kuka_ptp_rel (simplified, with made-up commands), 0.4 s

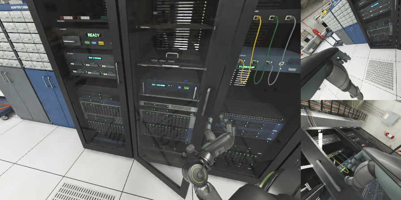R joints -15 13 139 -91 -76 136, 361 -539 942, 73 -66 17, -67 -63 39, 28, tips 18 33 148, 25 79 149, 5 78 149, -15 79 144, -33 82 130. L joints 22 136 124 119 -54 37, 443 407 1183, 0 0 -100, -100 0 0, 114, tips 18 13 147, 25 -124 148, 5 -124 149, -15 -125 145, -33 -123 122. Torso joints 580. Camera 128 -47 1331, 72 -45 -53, -53 -85 0

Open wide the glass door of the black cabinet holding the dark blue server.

R: PTP_REL {A1 -10.77, A2 18.85, A3 -5.61, A4 10.02, A5 2.69, A6 10.66}
R: GRIP(28.5)
L: PTP_REL {A1 -0.26, A2 0.17, A3 -0.08, A4 0.12, A5 0.25, A6 -0.15}
